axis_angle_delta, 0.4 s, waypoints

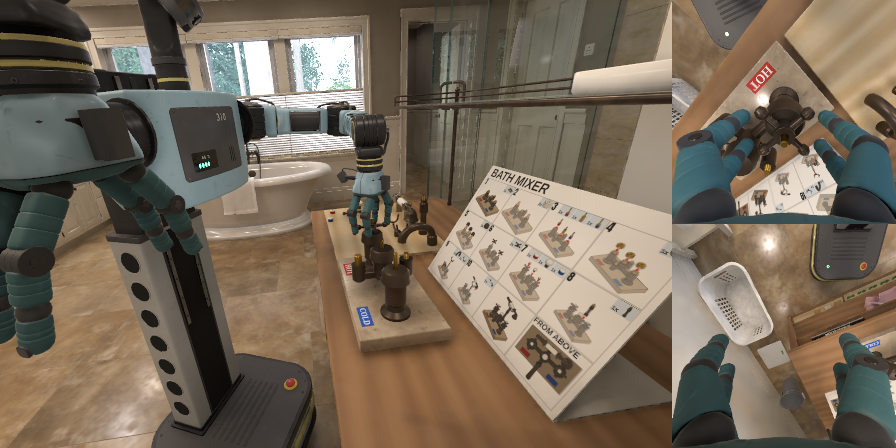R 344 -429 304, 0 0 -100, 0 100 0, 112, tips 19 -66 131, 19 66 131, -19 66 131, -19 -66 131. L 452 97 147, 1 0 -100, 36 93 0, 70, tips 18 43 131, 19 -43 131, -19 -43 131, -19 43 131. Base. Camera 586 -578 416, -30 89 -36, 95 29 -7

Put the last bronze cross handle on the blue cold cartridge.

right position: 0.0 0.0 0.0
left position: -1.6 2.5 2.8; rotation: -0.17 0.35 0.92 1.1; gripper: 7.1; thumb: 0.0 0.1 0.0; index: 0.0 0.0 0.0; middle: 0.0 0.0 0.0; ring: 0.0 0.1 0.0
base: 0.0 0.0 0.0
